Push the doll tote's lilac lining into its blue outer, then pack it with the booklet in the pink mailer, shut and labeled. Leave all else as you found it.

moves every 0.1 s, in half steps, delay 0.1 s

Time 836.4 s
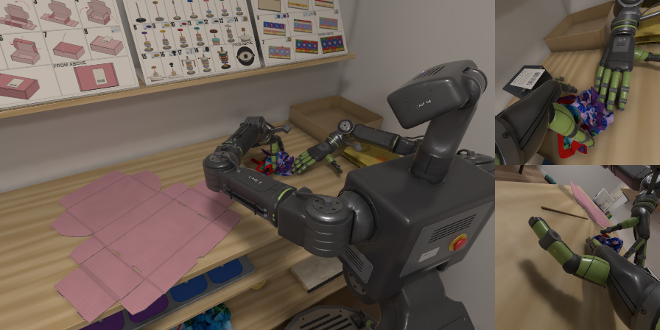C535 R571688505479598495415479451096t620535537i527643596m504652603r483643600l463616593e656642475 L534672503525596490466499406096t515510624i522394624m505347602r483355598l462377585e486622415

L499506498502502499500
hold
hold
hold
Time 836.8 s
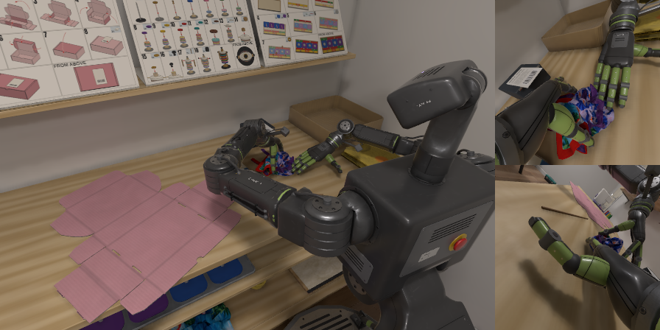C535 R571688505479598495415479451096t620535537i527643596m504652603r483643600l463616593e656642475 L533673504526596490465500406096t515510624i522394624m504347602r483355598l462377585e486623415

L499498498
L497500500
L493504501
L490506501
L490508498
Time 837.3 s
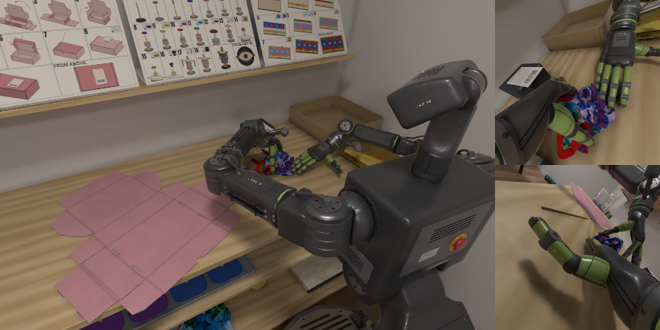C535 R571688505479598495415479451096t620535537i527643596m504652603r483643600l463616593e656642475 L532674504526596490465500406096t515510624i522394624m504347602r483355598l462377585e486624415

L490508498
L492508499
L494508500
L497510500
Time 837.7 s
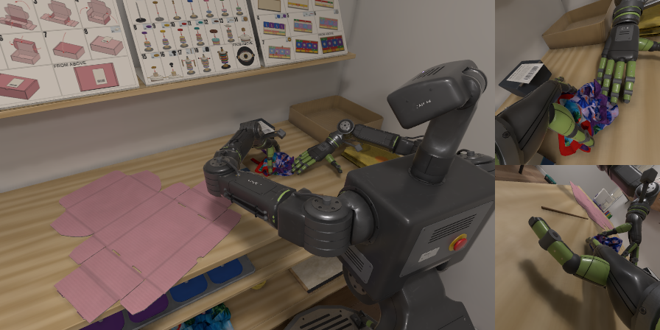C535 R571688505479598495415479451096t620535537i527643596m504652603r483643600l463616593e656642475 L530676504526596490465500406096t515510624i522394624m505347602r483355598l462377585e486626414

L497508500
L497506497
L497504497
hold
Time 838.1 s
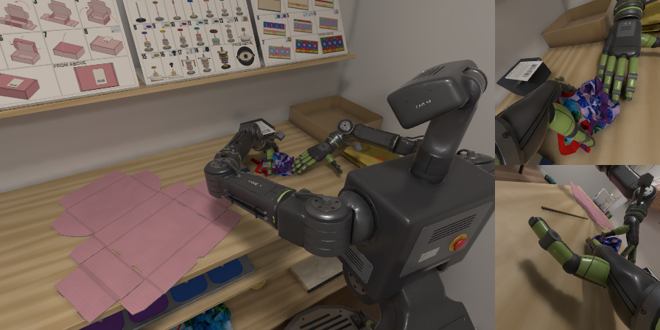C535 R571688505479598495415479451096t620535537i527643596m504652603r483643600l463616593e656642475 L530678504526596490465500406096t516510624i522394624m505347602r483355598l462377585e486626415

L499502498498502501500
hold
hold
hold
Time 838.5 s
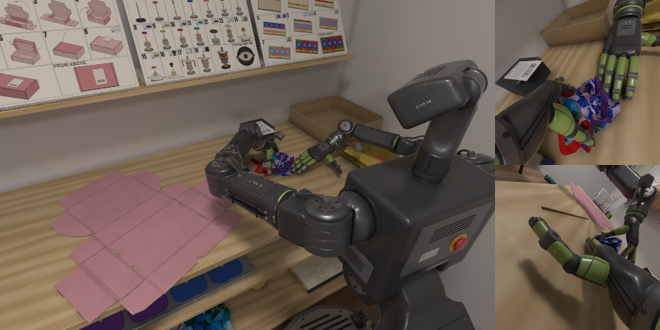C535 R571688505479598495415479451096t620535537i527643596m504652603r483643600l463616593e656642475 L530678504525596489464499407096t517510624i522394624m505347602r483355598l462377585e487626415

L500502497
L503502497
L508502494
L512502493
L515502493503496500500
